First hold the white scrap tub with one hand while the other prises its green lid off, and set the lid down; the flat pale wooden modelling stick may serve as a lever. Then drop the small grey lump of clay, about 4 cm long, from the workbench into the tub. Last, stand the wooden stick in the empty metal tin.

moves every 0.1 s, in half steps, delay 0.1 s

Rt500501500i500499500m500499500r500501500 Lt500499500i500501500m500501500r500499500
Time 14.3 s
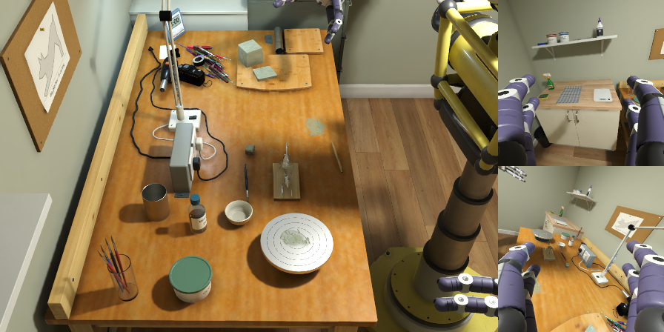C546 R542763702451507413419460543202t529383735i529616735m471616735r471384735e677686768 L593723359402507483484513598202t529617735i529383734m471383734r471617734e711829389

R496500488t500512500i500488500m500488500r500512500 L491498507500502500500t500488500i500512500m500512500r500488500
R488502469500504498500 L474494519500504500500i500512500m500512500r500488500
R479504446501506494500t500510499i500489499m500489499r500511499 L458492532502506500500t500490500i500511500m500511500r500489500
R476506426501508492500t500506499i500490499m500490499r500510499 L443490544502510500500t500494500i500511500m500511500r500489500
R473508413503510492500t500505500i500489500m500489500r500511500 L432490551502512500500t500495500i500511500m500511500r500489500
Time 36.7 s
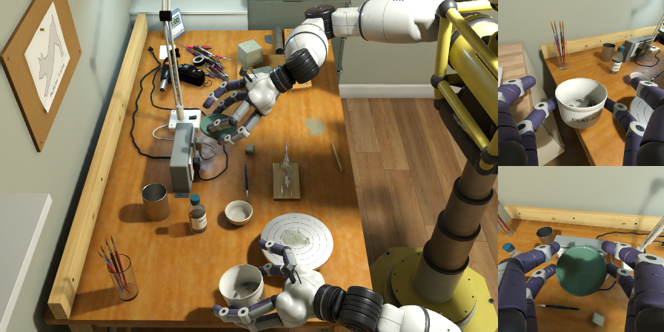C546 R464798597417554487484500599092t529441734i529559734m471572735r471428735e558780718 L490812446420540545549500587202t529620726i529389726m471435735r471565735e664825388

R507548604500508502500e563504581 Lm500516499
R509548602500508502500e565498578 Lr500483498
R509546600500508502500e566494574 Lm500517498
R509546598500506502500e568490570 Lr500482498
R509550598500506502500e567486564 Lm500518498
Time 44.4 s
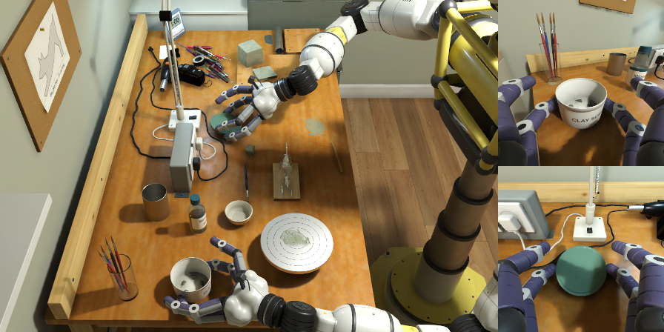C546 R466841648413550496495500600137t529419734i529582734m471574735r471426735e599792752 L452837467414514548549500587202t529620726i529389726m471437735r471564735e642841421

Rm500499500r500501500
Rm500500499r500499500 Lr500463493
Rm500502500r500499500
Rm500503500r500497500
Rm500504500r500496500 Lm500538493
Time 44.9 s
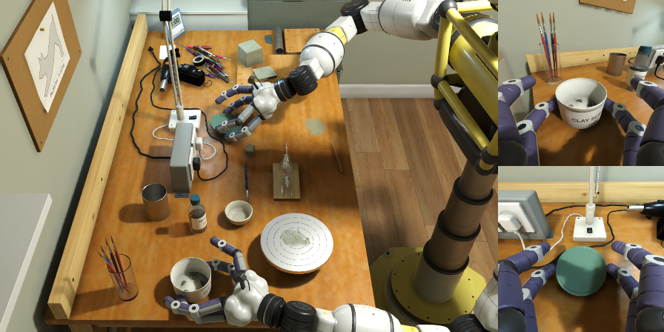C546 R466841648413550496495500600137t529419734i529582734m471575734r471425735e599792752 L452837467414514548549500587202t529620726i529389726m471437735r471564735e642841421

Rm500505500r500495500
Rr500495500 Lr500462493
Rm500503500
hold
hold
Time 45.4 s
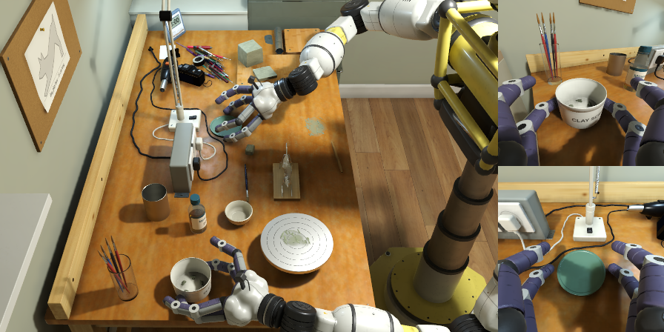C546 R466841648413550496495500600137t529419734i529582734m471581735r471419735e599792752 L452837467414514548549500587202t529620726i529389726m471437735r471564735e642841421

Lm500539493
hold
Lr500461493
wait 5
Lm500540493r500460493
hold
hold
Lm500540492
hold
hold
Lr500459492
hold
hold
hold
Lm500541492
Lt500476507i500507506m500515499r500484499
Lt500468508i500513505m500480499r500520499
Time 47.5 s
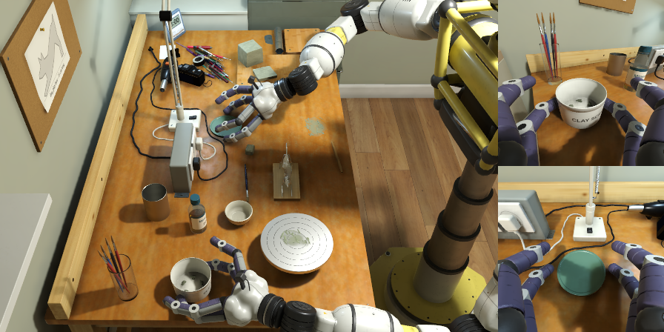C546 R466841648413550496495500600137t529419734i529582734m471581735r471419735e599792752 L452837467414514548549500587202t529620727i529389726m471437735r471564735e642841421

Li500514505
Li500517504m500480499r500521499
Lm500483499r500517499
L500500500m500491500r500508500
Lm500497500r500502500
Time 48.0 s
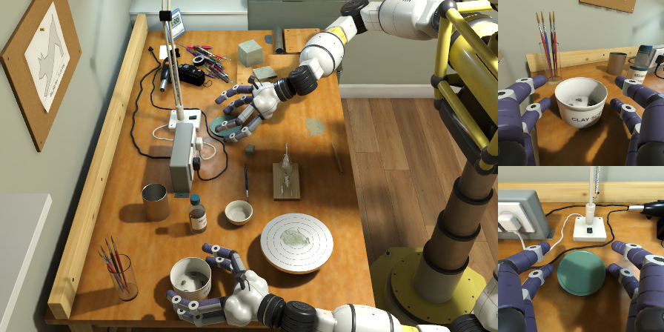C546 R466841648413550496495500600137t529419734i529582734m471581735r471419735e599792752 L452838468414514548549500587153t529589734i529410734m471412734r471589734e642841421

hold
hold
Lr500499500
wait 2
R502484500t500511500i500490500m500491500r500508500e504508498 L511496494
R506462499t500513500i500488500m500488500r500511500e510516497 L523492487
R512440498t500511500i500488500m500488500r500511500e512516498 L539486477e534506481
R512426496500496500500t500505500i500488500m500488500r500511500e507498505 L551480471
